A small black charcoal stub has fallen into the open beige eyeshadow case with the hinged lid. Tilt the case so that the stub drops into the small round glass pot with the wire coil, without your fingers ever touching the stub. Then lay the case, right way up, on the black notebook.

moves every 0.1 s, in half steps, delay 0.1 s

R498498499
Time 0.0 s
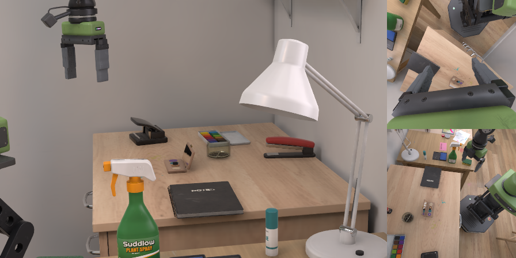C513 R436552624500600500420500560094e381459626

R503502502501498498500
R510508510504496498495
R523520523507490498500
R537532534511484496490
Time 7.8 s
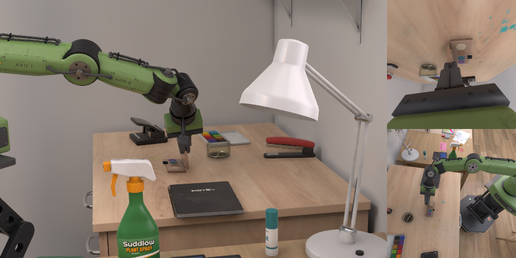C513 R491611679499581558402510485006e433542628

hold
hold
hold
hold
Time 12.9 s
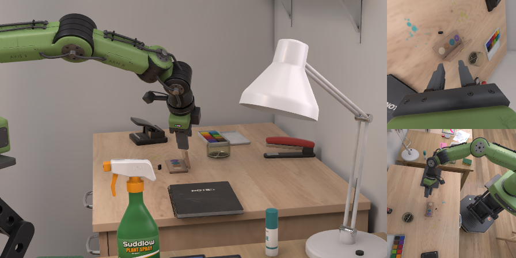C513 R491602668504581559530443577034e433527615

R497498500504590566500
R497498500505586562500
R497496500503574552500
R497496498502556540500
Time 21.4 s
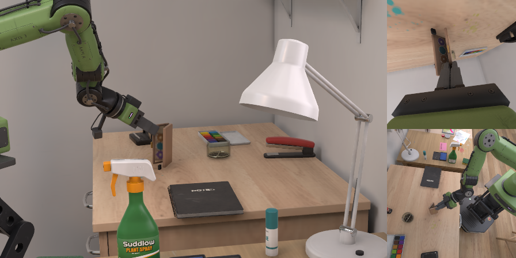C513 R471599686567558546449491586006e430511622

R488498476
R489498479
R489498481
R491498483
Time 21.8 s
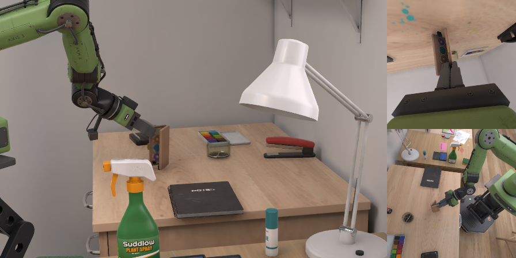C513 R469599682568558546450490586006e430511617

R493498487
R496498492
hold
hold
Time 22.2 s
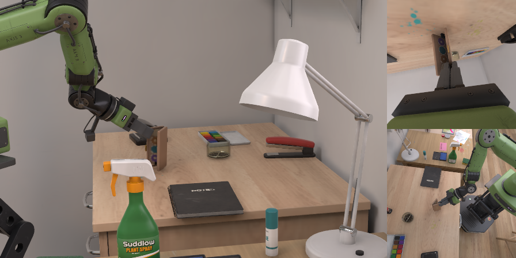C513 R467599679567558546450490586006e429512615

hold
R497498498
R495498496
R495500496
R496500499
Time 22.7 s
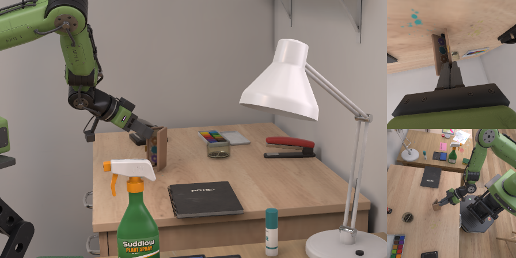C513 R467599679568558546450490586006e429512614

R496502499
hold
R497500498
R498500499
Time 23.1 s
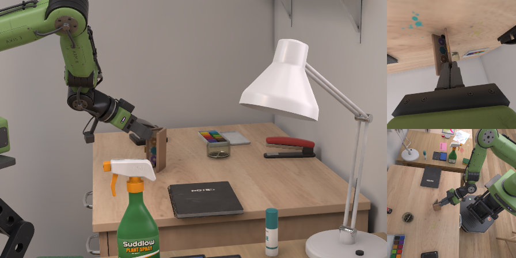C513 R467600679568558546450490586006e430513614

hold
hold
hold
R500500497500498500500
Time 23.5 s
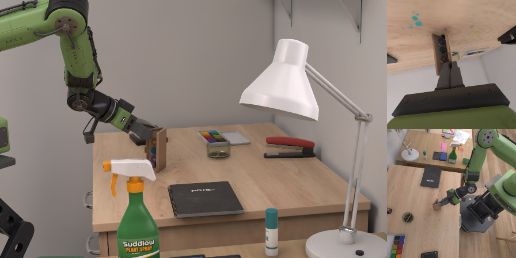C513 R467600679568558546450491586006e430513614

R498502496500494500500
R499502494502490501500
R499502494502486501500
R500502493502484501500e494518455
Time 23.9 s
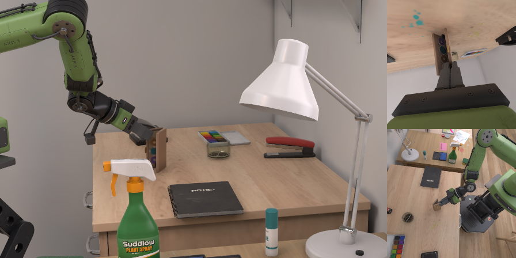C513 R467600678566557549446491583006e430515610

R502502491500482500500
R503502492500480500500
R503502492500480500500
R500502493500482500500
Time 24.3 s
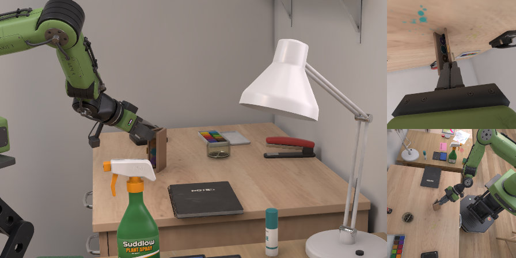C513 R468600677559556558435491576006e428518602

R500502493500482500500
R502502494500484500500
R502500494500486500500
R501500496500488500500
